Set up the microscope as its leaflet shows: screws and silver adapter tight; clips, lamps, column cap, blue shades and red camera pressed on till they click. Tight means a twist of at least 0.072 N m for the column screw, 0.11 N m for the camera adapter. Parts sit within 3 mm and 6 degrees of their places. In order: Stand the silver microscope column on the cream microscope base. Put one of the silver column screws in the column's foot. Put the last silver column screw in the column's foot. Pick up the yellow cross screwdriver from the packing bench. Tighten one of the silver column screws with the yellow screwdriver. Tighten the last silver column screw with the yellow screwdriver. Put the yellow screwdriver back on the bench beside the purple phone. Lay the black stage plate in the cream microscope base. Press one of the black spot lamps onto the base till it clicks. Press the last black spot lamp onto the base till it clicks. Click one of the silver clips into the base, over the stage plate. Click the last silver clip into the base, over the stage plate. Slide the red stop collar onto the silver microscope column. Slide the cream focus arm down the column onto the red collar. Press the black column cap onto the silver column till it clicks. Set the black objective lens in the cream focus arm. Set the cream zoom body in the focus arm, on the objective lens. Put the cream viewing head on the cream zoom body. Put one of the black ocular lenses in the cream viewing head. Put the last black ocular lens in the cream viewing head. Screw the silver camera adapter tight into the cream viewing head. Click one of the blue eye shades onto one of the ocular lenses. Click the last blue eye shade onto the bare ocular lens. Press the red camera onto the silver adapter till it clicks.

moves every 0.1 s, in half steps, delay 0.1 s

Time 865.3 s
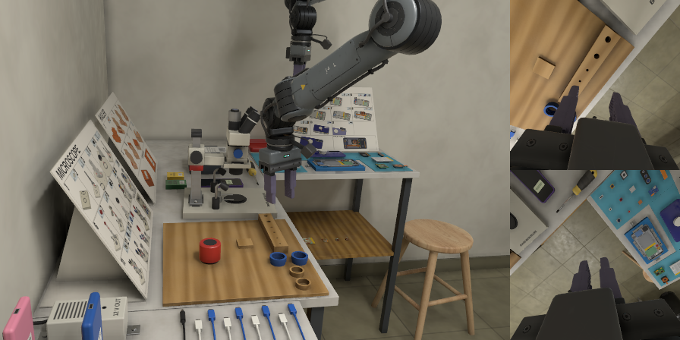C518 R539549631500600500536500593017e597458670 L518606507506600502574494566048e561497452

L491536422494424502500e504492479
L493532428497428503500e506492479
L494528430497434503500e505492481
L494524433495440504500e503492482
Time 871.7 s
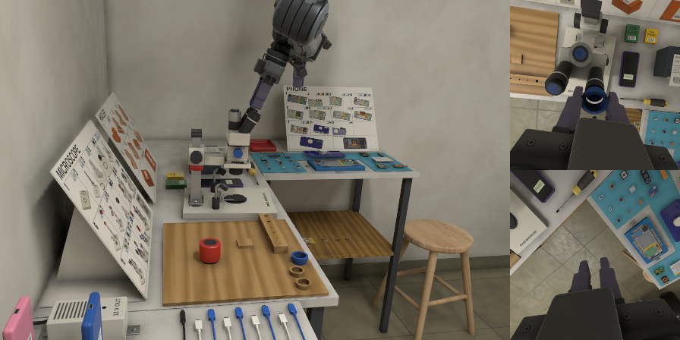C518 R539549631500600500536500593017e597458670 L501557571465594497491500600037e523497490

L502504499500500500500
L504504499
L504504502498500504500
L501502502499500508500
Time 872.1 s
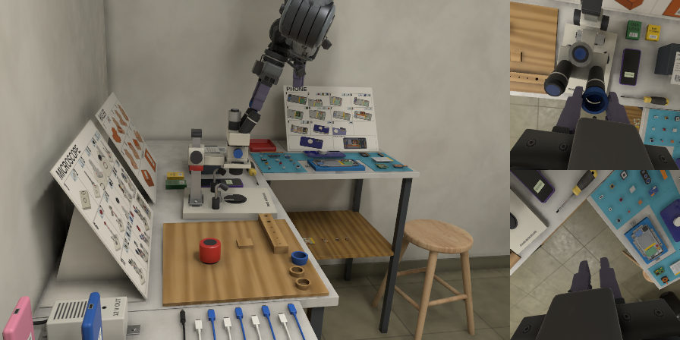C518 R539549631500600500536500593017e597458670 L502558571465594497491500600037e523497491

L498502501499500511500
L499502498500500516500
L497502500498500520500
L497502500498500520500
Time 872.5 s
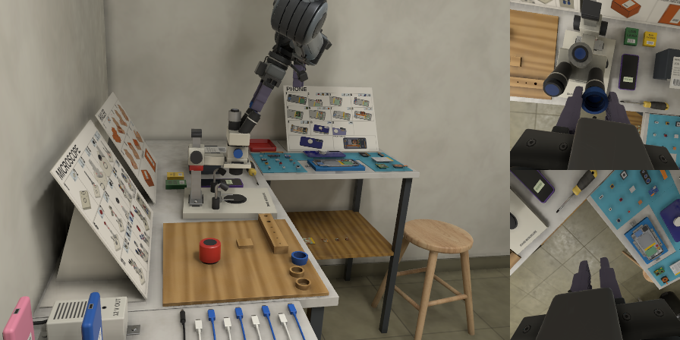C518 R539549631500600500536500593017e597458670 L502558571455589496491500600037e516493494

L498500501499500511500
hold
L502500499500500500500
hold
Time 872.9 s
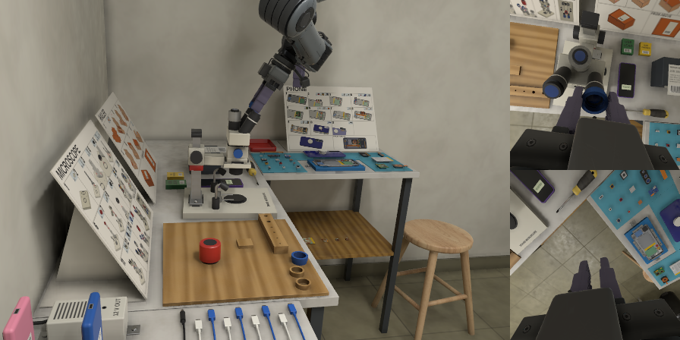C518 R539549631500600500536500593017e597458670 L501558571449586495491500600037e514492496

hold
L497504500
L494508499
L494510499
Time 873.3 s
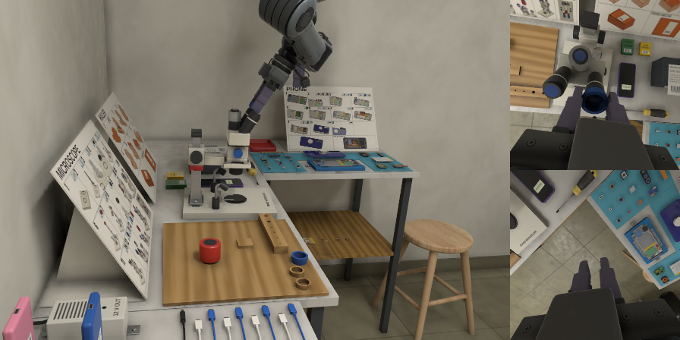C518 R539549631500600500536500593017e597458670 L501559571449586495491500600037e514492496

L493512498
hold
L492510494498498501500
hold
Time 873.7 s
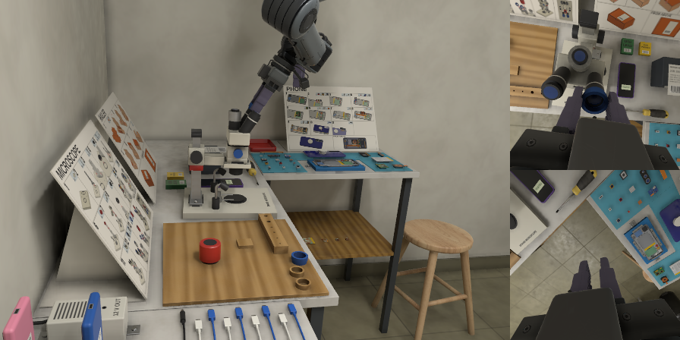C518 R539549631500600500536500593017e597458670 L501559572449586495491500600037e515492496

hold
hold
L496504498
L499502498500500500510
L500500500500500500508
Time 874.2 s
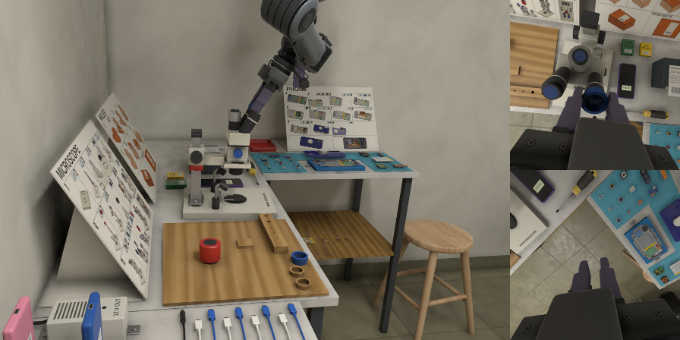C518 R539549631500600500536500593017e597458670 L501559572449586495490500600037e515492497

hold
hold
hold
hold
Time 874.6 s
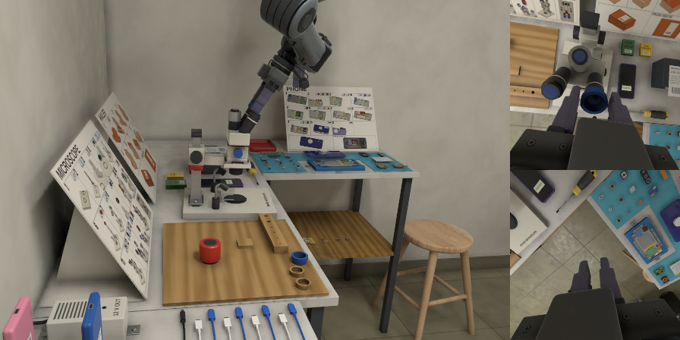C518 R539549631500600500536500593017e597458670 L501559572449586495490500600045e515492497

hold
hold
L513482503
L525466503500500500503
L537470504
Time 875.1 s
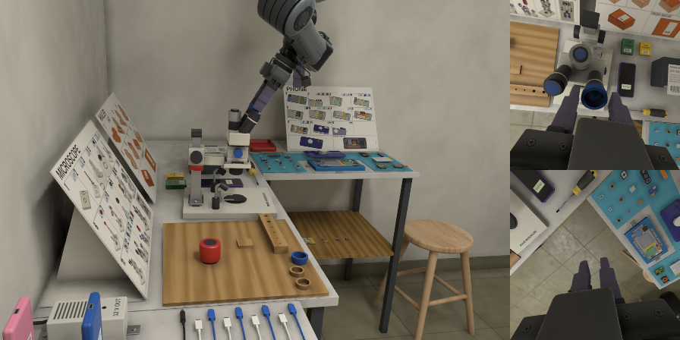C518 R539549631500600500536500593017e597458670 L504555572449586495490500600045e511490499

L546488499
L549510481500498497500
L545528461502494493497e510514468
L539544437504492489500
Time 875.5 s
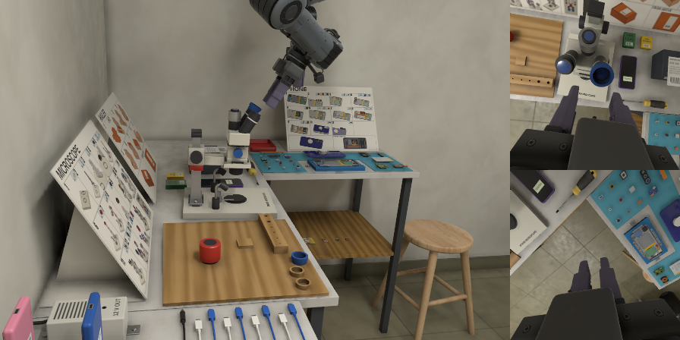C518 R539549631500600500536500593017e597458670 L512556570450586495489500599048e509488501

L531556421504490486500
L526560415504490486500
L523560414504490486503
L520558414504490486500
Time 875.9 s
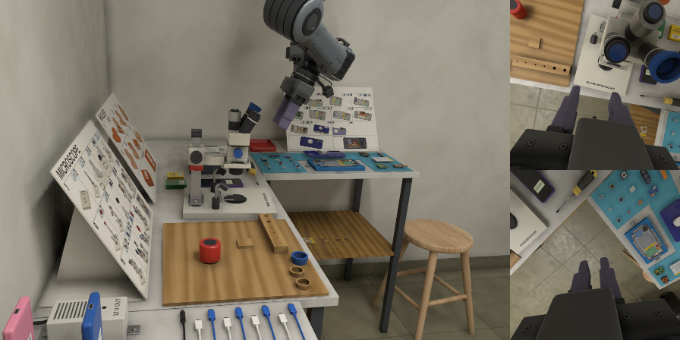C518 R539549631500600500536500593017e597458670 L520569550460592494481498598045e520496479

L520558414503490487500
L519560412503490487500
L517560414504490486500
L515558413506490488500
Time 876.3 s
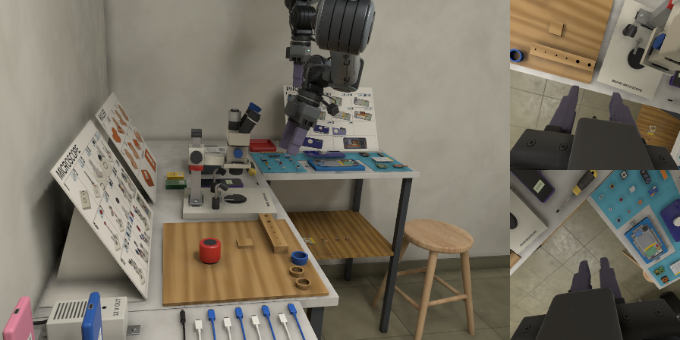C518 R539549631500600500536500593017e597458670 L524582531471595494473498596048e543498457

L510558414506490488500
L507558414506488488500e572474439
L506558412504488486500e561474451
L503558412504490486500e553478464
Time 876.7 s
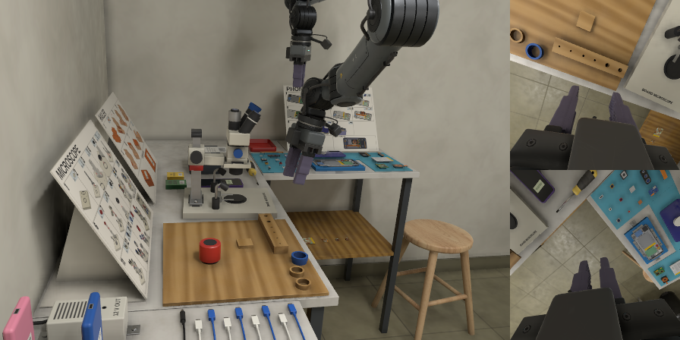C518 R539549631500600500536500593017e597458670 L526595512481598495464498593048e559493443

L505558414506490485500e544482475
L503558412506490485500
L502556413504490486500
L503554418504490486500
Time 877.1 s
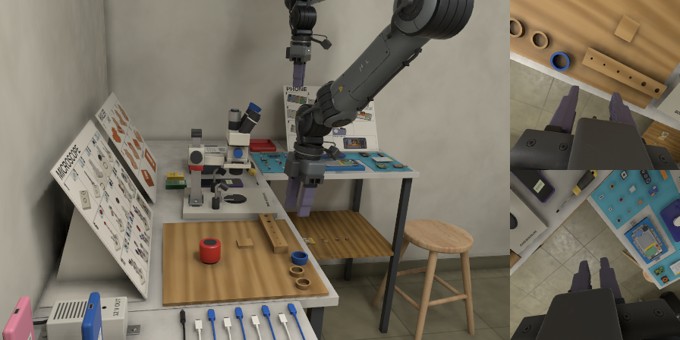C518 R539549631500600500536500593017e597458670 L527608493492600497457499590048e567490440

L502552423506490488500
L502542436502492490500
L502528455502494493500
L501514479
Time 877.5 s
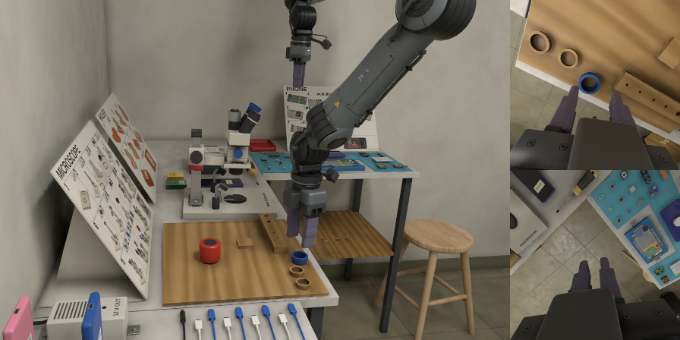C518 R539549631500600500536500593017e597458670 L528617479499600500451500587048e567490440

L499504493
hold
hold
hold
L500520500
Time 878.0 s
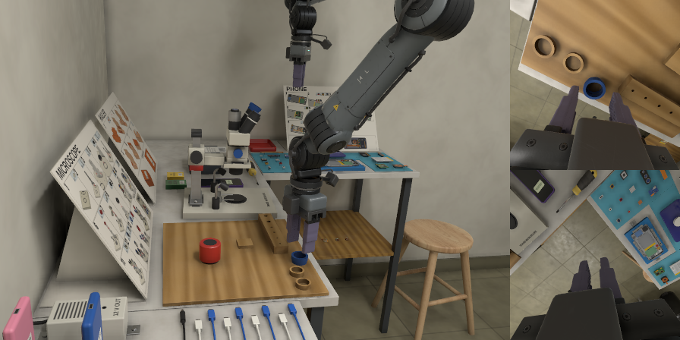C518 R539549631500600500536500593017e597458670 L528618478499600500451500587048e566490440

L500540500499500498500
L501542502e474518529
L500536500
L500522497
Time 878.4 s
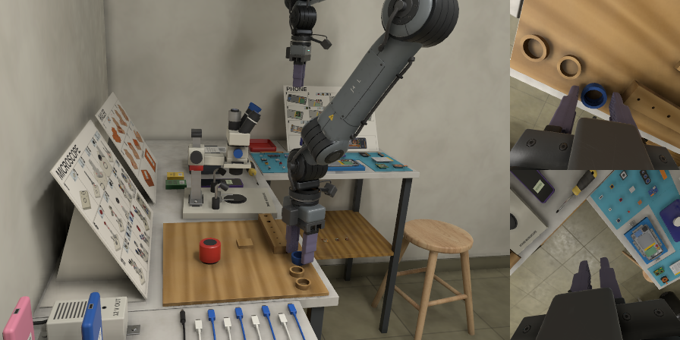C518 R539549631500600500536500593017e597458670 L528626478500600500451500587048e562494446

hold
hold
L499498498500500500460
L500500500500500500460
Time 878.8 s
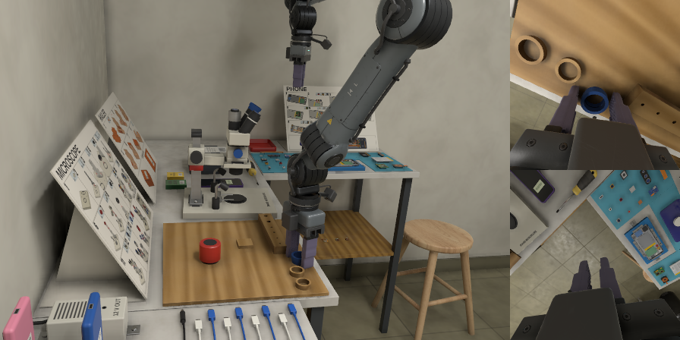C518 R539549631500600500536500593017e597458670 L528627478500600500451500587048e561494446

L500500500500500500460
hold
L500500500500500500460
L500500500500500500490
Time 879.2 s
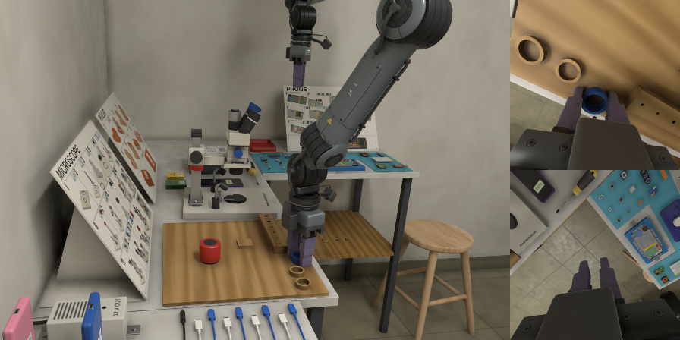C518 R539549631500600500536500593017e597458670 L528627478500600500451500587036e561494447

L500500500500500500490
L500500500500500500490
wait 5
L499484508500502503500
L499466521498504504500
L500452538498506507500
L497442557496508511500
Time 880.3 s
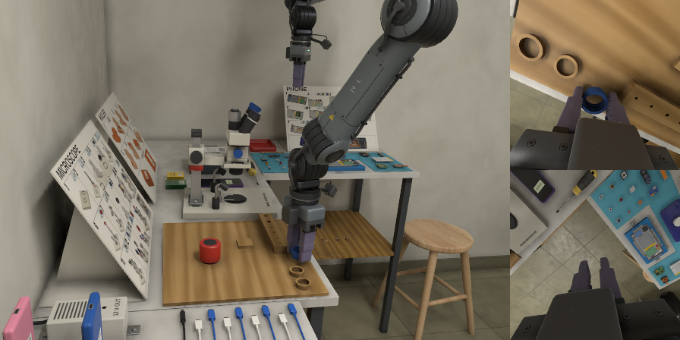C518 R539549631500600500536500593017e597458670 L528622481498600499453500588036e565492443

L497434569496510514500
L498430577496512514500
L496430578497512515500e488498492
L493428578495510517500e475504497
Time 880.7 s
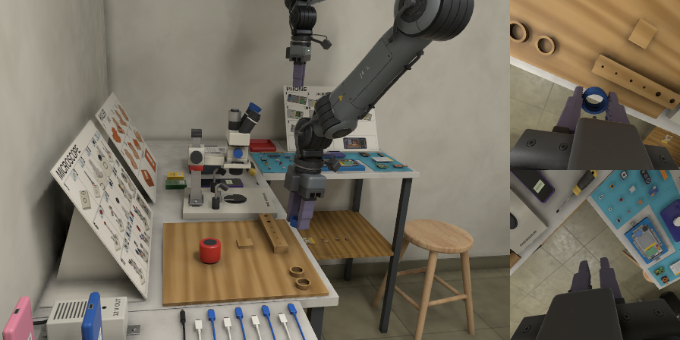C518 R539549631500600500536500593017e597458670 L527607497488599497460498592036e566491441

L493428578494510515500e465510508
L493428580494512515500
L489430578495512517500
L486432581495512517500
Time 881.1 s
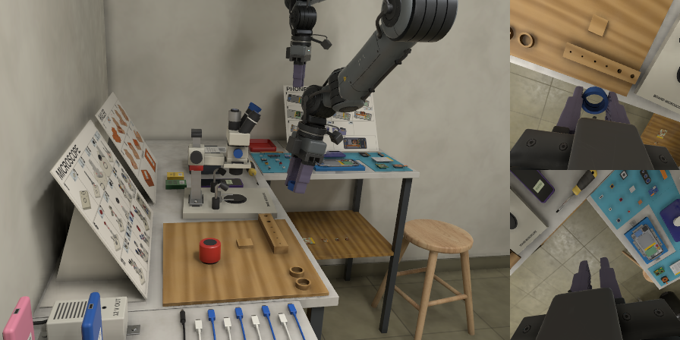C518 R539549631500600500536500593017e597458670 L526591514476597495468497595036e556494444

L483432581494512515500
L479436579494512515500
L481448565494510512500e410516586
L485462551496508511500e419506581
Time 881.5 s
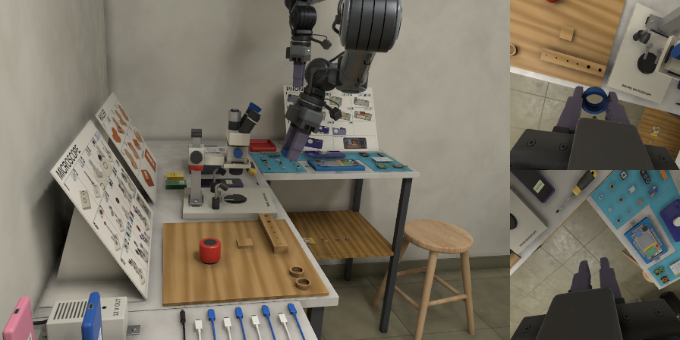C518 R539549631500600500536500593017e597458670 L523578529466594495476497597036e543498455

L485466545498506510500e410494583
L485464548496506508500e378474594
L477458557496508511500e366454604
L466448563494510512500e391448597
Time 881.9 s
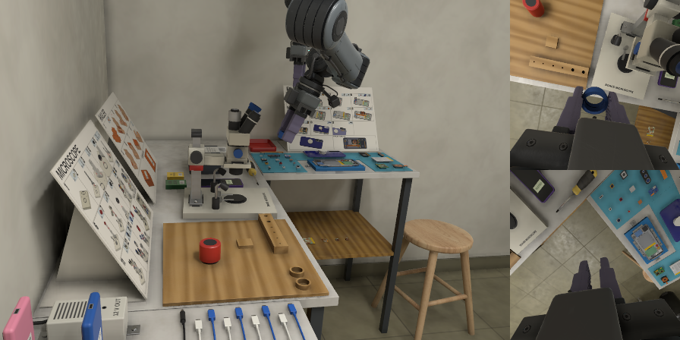C518 R539549631500600500536500593017e597458670 L519569541458591495483497598036e513493480

L461444566494510512500e430458562
L450448562494508512500e457470530
L446464541496506508500
L450480520
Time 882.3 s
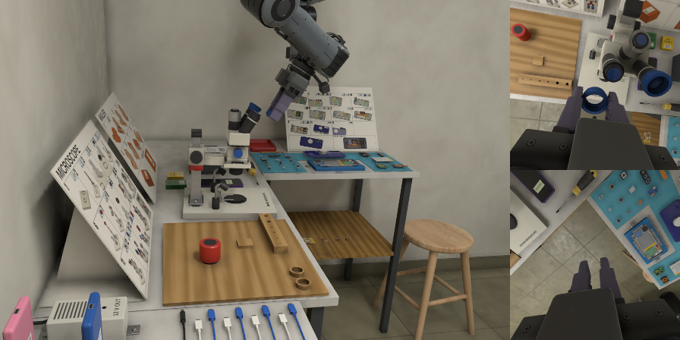C518 R539549631500600500536500593017e597458670 L510558554450586494490500599036e502486488

L465492505501502502500
hold
hold
hold
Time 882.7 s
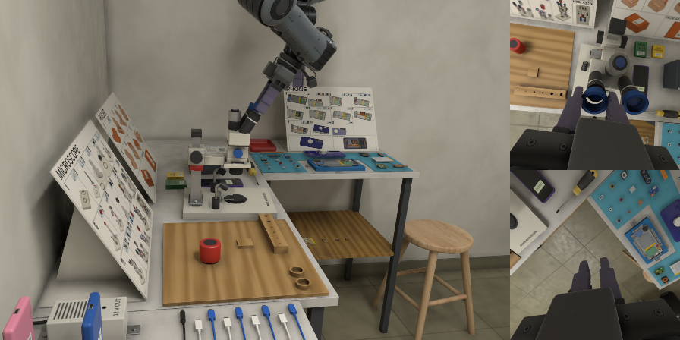C518 R539549631500600500536500593017e597458670 L504556556449586495491500600036e502487486

hold
L500502503500500490500
L498502504501500479500
L497504500503500475500
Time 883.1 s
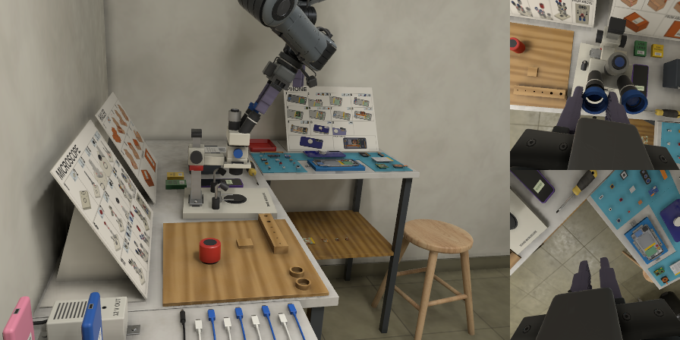C518 R539549631500600500536500593017e597458670 L504556556451587495491500600036e504488484

L493504498502500477500
L493504498
L497504500500500497500
L500504500
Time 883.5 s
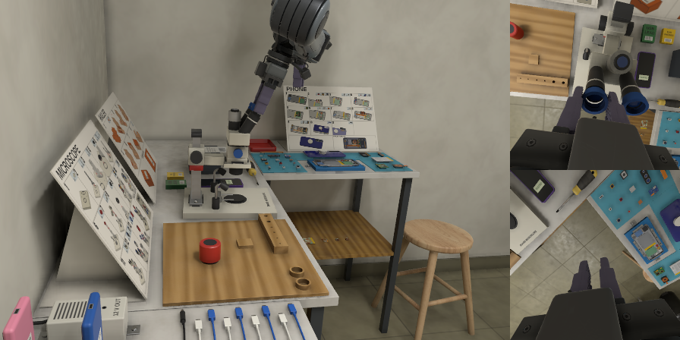C518 R539549631500600500536500593017e597458670 L503557556465594496491500600036e518495476

L506504501
L504502502501500504500
L501502502499500508500
L500502500499500511500
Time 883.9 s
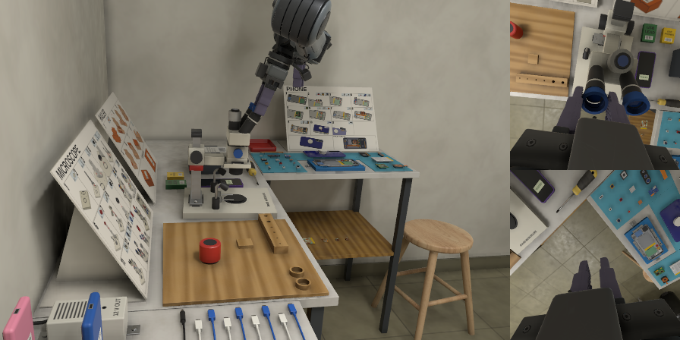C518 R539549631500600500536500593017e597458670 L503558556464593496491500600036e516495477

L498502501500500516500
L497502500498500520500
L497502500498500520500
L497500500499500511500
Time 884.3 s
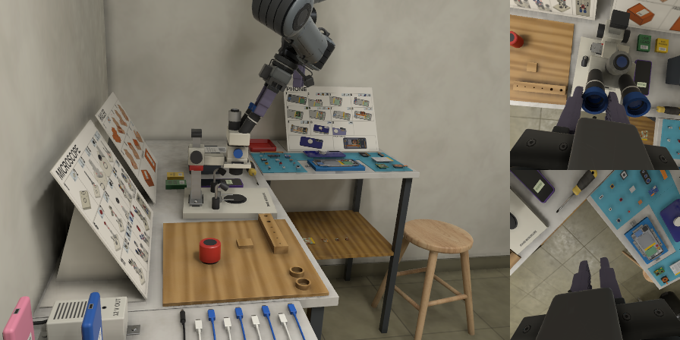C518 R539549631500600500536500593017e597458670 L503558556452587495491500600036e506489484

hold
L500500500500500500500
hold
hold
